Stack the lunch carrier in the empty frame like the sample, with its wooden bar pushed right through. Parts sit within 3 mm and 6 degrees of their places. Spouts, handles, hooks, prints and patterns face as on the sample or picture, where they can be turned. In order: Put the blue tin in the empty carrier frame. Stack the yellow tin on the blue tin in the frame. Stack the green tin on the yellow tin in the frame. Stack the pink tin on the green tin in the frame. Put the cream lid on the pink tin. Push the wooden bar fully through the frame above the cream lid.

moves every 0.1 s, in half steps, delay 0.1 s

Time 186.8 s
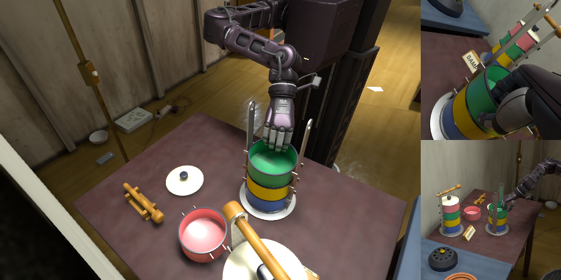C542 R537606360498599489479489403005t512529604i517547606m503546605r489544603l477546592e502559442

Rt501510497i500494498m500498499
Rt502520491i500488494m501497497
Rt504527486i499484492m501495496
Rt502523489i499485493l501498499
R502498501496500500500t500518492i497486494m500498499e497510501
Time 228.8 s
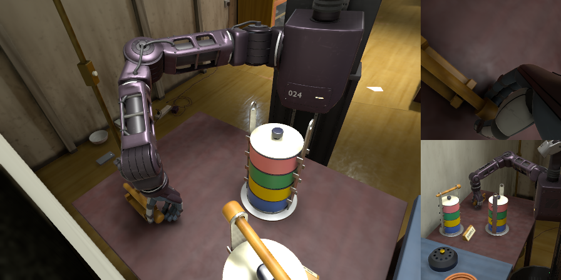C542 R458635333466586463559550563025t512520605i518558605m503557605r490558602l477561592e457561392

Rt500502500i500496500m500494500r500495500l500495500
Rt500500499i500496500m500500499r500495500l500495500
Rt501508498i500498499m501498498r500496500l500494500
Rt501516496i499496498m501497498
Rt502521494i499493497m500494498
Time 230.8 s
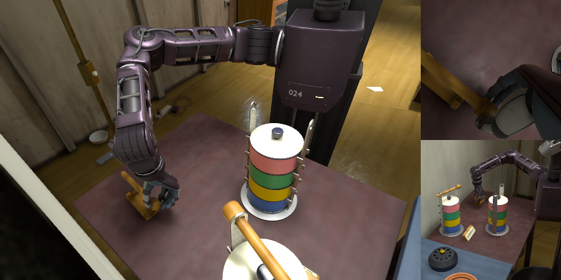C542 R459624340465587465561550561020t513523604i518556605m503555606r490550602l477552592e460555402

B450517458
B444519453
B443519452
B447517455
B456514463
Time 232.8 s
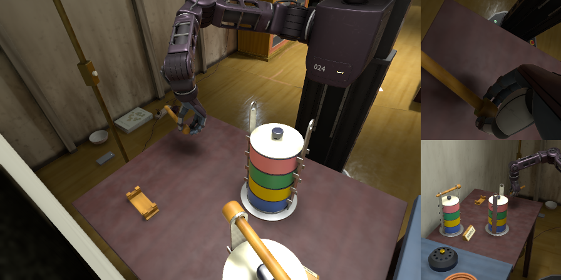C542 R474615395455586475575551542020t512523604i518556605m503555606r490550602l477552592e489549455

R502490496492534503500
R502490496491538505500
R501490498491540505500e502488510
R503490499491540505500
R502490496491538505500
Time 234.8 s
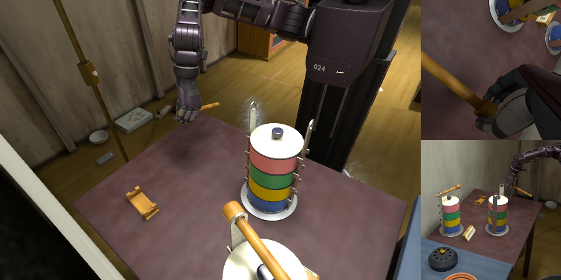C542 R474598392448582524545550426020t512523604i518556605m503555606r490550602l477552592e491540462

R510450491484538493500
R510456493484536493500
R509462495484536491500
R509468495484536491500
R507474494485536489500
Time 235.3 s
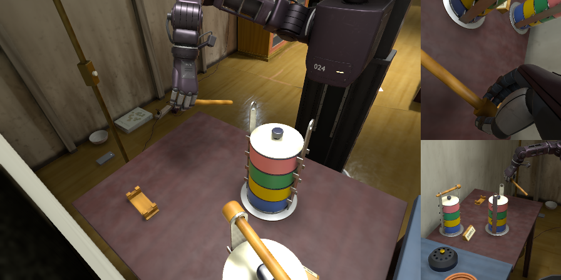C542 R476588391462589526521536409020t513523604i518556605m504555606r490550602l477552592e493536465

R506480496485536489500
R505486498485536489500
R507488499485538489500
R508490497486536487500
R509490495483536488500
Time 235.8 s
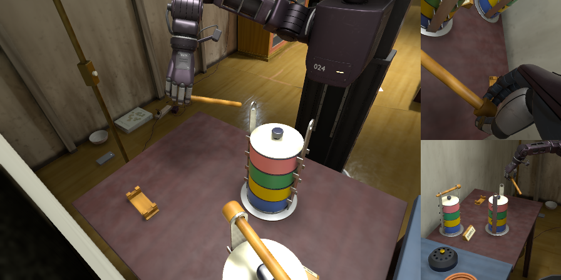C542 R478585390480595524493523403020t513523604i518556605m504555606r490550602l477552592e493536468

R510492493483534490500
R513492490483536490500e496512514
R513488490481536489500
R511482490480536491500
R509474491481536494500
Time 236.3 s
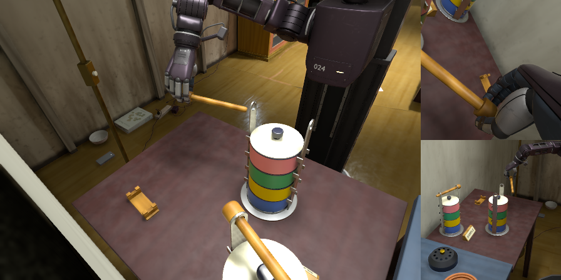C542 R480582387495599512465509407020t513523604i518556605m504555606r490550602l477552592e493537471

R509470491483536495500
R508466492485534495500
R507466494488530497500
R512474492492520499500
R516482488496512498500
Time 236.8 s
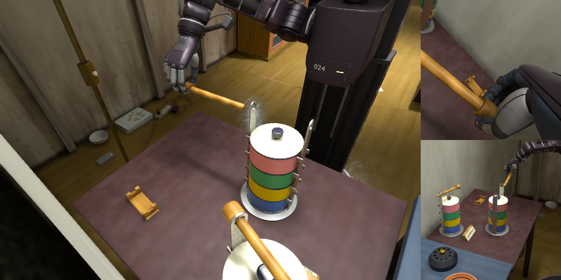C542 R482575385500600500442500419020t513523604i518556605m504555606r490550602l477552592e494534472

R514492489
hold
hold
hold
hold
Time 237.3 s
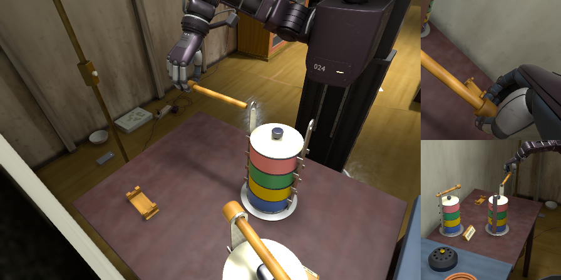C542 R484574384500600500440500420020t513523604i518556605m504555606r490550602l477552592e494533470

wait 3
R503498499
hold
hold
R506498496498500499500
R509498495496498498500
R511498494
R511498494499498497500
R511498494
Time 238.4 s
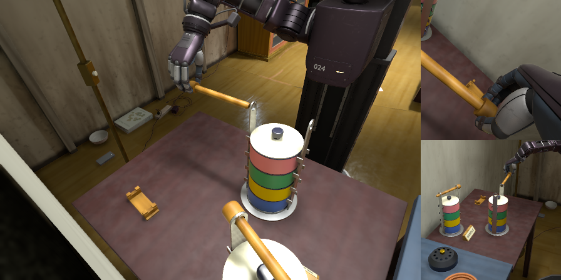C542 R485574383502600499441500419020t513523604i518556605m504555606r490550602l477552592e494533470

R506500496
hold
hold
R502498501
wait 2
R508498497
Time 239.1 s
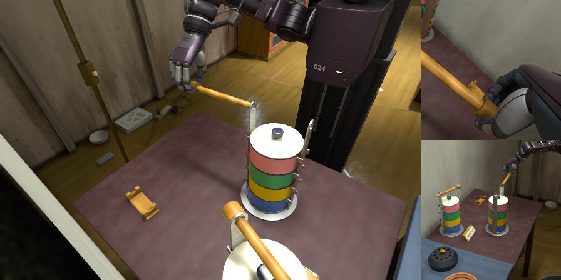C542 R486574382502600499441500419020t513523604i518556605m504555606r490550602l477552592e494533470

R512500492
R516500489
R516500489
hold
hold
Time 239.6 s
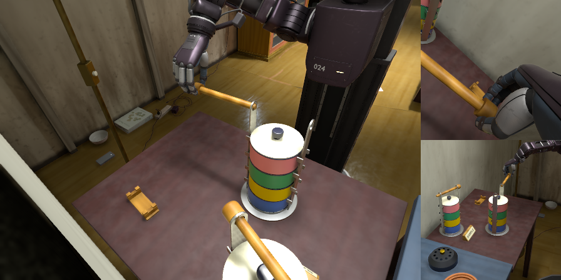C542 R488574380502600499441500419020t513523604i518556605m504555606r490550602l477552592e495532468

hold
R503498499
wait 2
R505498502485500513500e503500523
R507500503469500526500
R510498507462500531500
R508500506463500530500
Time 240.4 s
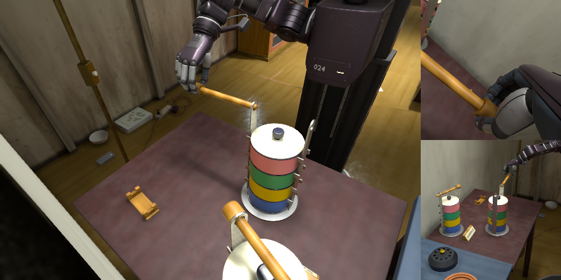C542 R488574381489598482442479421020t513523604i518556605m504555606r490550602l477552592e494534474

R507502503464500528500
R508502501470500524500t501515496i499490497
R505498498494500504500
R501496494523500484500
R498496490542500470500e515450461
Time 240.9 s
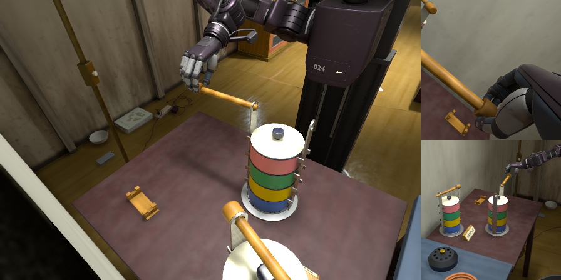C542 R489574380480594471445465424020t513522604i518555605m504555605r490550602l477552592e493538477

R498498490547500464500e516450450
R498496490550500461500
R500498491549500463500
R503498493534500473500
Rt502517495m499494498
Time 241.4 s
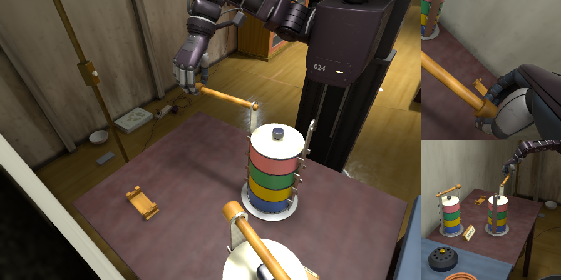C542 R489574379509599509441513420020t513522604i518555605m504554605r490550602l477552592e496529462

hold
hold
hold
hold
R510500493
R516500489
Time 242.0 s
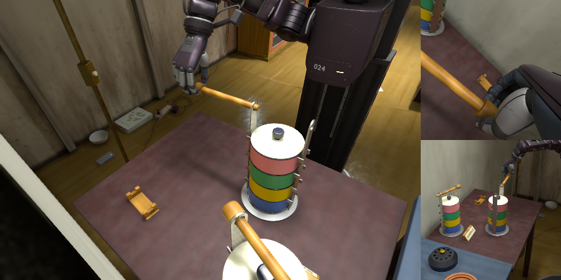C542 R489574380510599510441514420020t513522604i518555605m502554605r490550602l477552592e496529461

R522500486
R520498485
R513498490
R506498496
hold
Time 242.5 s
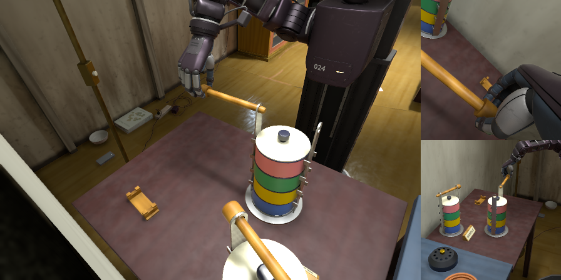C542 R492574377510599510441514420020t513522604i518555605m502554605r490550602l477552592e497528459

hold
hold
R506498501479498517500
R508500501458498532500
R511498505448498538500e492516567
R511500505451498537500e492524553
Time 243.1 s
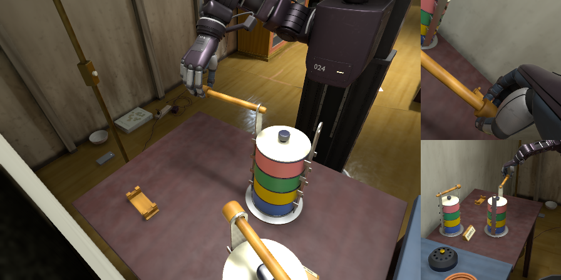C542 R492574377493599488442486420020t513522604i518555605m502554605r490550602l477552592e496530467

R510502502454498534500e488532541
R509502500461498529500
R506500496490498507500
R503498493522500486500
R500496489541500472500
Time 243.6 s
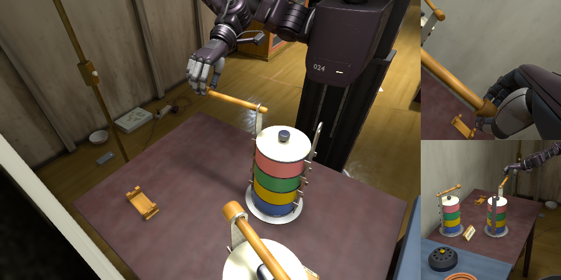C542 R493574376481594471446465423020t513522604i518555605m502554605r490550602l477552592e495533471

R500496489546500466500
R500496489549500463500t501517495m501494498
R502496490546500466500
R507498494513500490500
R511500500474500519500
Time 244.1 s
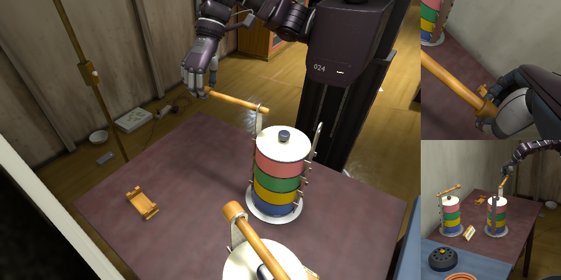C542 R494574375505600504443506418020t512522604i518555605m503555606r490550602l477552592e498527460

R514498508452500535500e486526557
R515498506452500535500
R512500503454500534500
R511502500461498529500
R508500497488498508500
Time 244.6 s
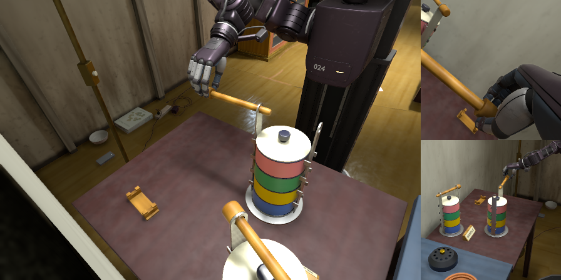C542 R495574375477591467448460425020t512522604i518555605m503555606r490550602l477552592e494534471

R503498493520500485500
R500496489542500470500
R501496487546500466500
R500496489549500463500
R502498490547500464500e516478439
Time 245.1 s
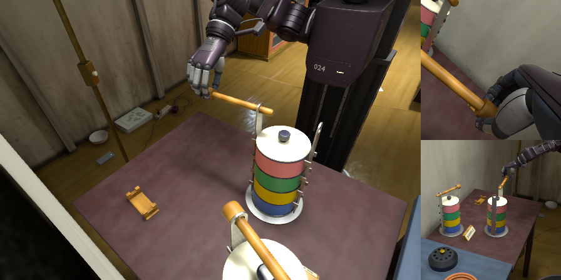C542 R495574374498600495442495419020t512522604i518555605m503555606r490550602l477552592e497528462

R507498494514500489500e509486480
R511498500477500518500
R514498508457500533500
R514498508455498533500
R510500502471498520500
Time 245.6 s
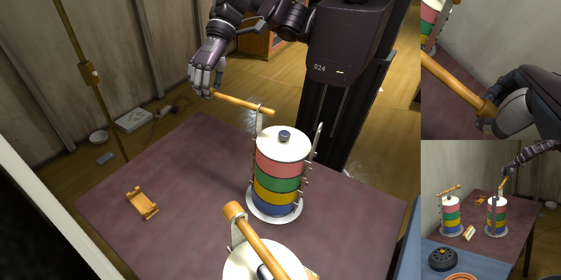C542 R496574374489598482444479420020t512522604i518555605m503555606r490550602l477552592e497527466

hold
R503500497497500501500
hold
hold
R503498497515500491500
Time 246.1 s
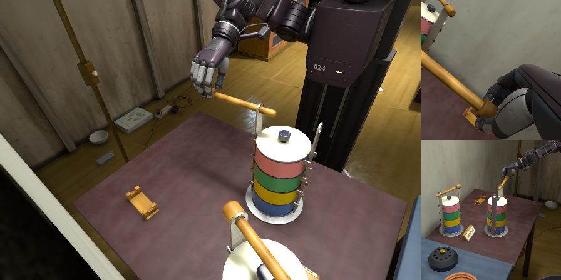C542 R497574373485596476445472421020t512522604i518555605m503555606r490550602l477552592e497529467

R503498493528500482500
R502498490535500476500
R502500490535500474500
R502498490539500471500
R504498491535500474500e510492448
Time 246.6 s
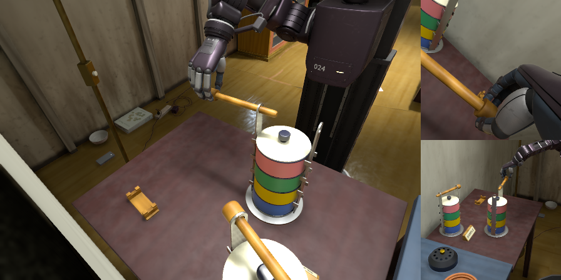C542 R497574373505600505442506419020t512522604i518555605m503555606r490550602l477552592e499525457

R509498495503500497500e508492492
R513500501471500522500
R515498506453500536500e487514560
R515498506451500537500e480526550
R513500501454498534500
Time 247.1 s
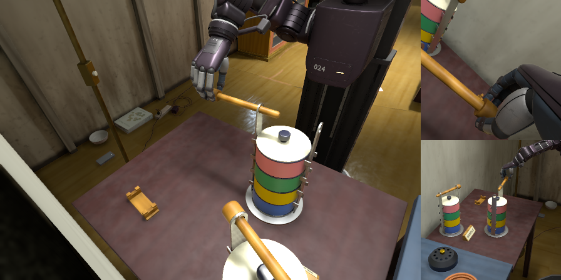C542 R498574372490599486443483420020t512522604i518555605m503555606r490550602l477552592e498526462

R513500499461498529500
R510500498489500506500
R505498493520500485500
R501496487539500471500
R501496487546500466500
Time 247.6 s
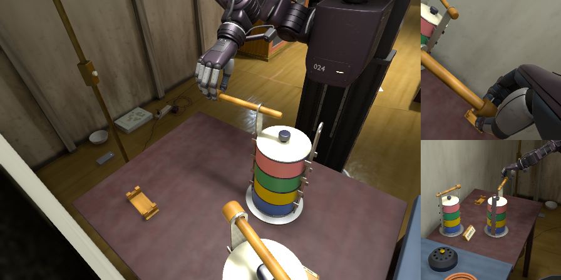C542 R499574371490598484443481420020t512522604i518555605m503555606r490550602l477552592e498527462

R501498487549500463500e518480440
R505500489547498464500e515490437
R510498493513498490500
R513498499474500519500
R515498506453500536500
